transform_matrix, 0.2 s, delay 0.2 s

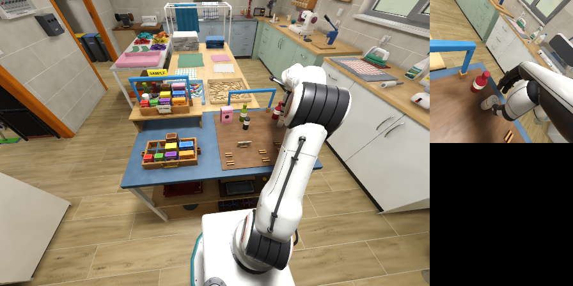R 694 -377 136, 0 0 -100, 50 -87 0, 44, tips 22 34 177, 34 100 178, 9 99 178, -14 57 94, -30 55 85. Base. Camera 19 146 687, 64 -7 -76, -11 -99 0
matrix: 0.867 0.497 0.001 0.694 0.497 -0.867 -0.005 -0.377 -0.001 0.005 -1.000 0.136; gripper: 0.044; thumb: 0.022 0.034 0.177; index: 0.034 0.100 0.178; middle: 0.009 0.099 0.178; ring: -0.014 0.057 0.094; little: -0.030 0.055 0.085
base: 0.000 0.000 0.000

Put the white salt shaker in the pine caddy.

matrix: 0.868 0.497 0.009 0.695 0.497 -0.868 -0.016 -0.380 0.000 0.018 -1.000 0.133
